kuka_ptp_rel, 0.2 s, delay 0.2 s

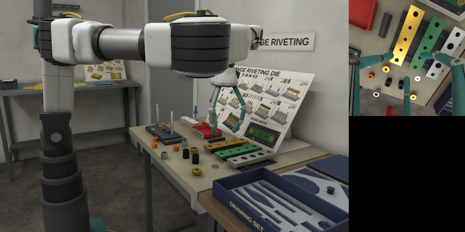R joints 92 62 -83 103 -91 94 -44, 506 -268 90, 0 1 -100, -8 -100 -1, 67, tips 0 -40 200, 35 20 200, -35 20 200. Torso joints 280. Base. Camera 28 -931 356, 40 88 -27, 91 -42 0

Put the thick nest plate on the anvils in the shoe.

PTP_REL {A1 -0.61, A2 1.15, A3 -0.94, A4 -5.58, A5 -0.32, A6 -1.85, A7 -8.49}
GRIP(67.7)
